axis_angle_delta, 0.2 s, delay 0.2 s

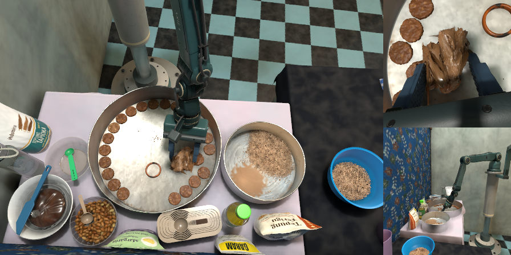R 496 215 524, 51 -4 -86, -9 -100 0, 55. Camera 708 235 1262, -38 0 -93, -5 100 2

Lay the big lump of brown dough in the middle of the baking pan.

position: -0.6 -1.8 -0.4; rotation: -0.22 -0.97 0.00 1.5; gripper: 4.8
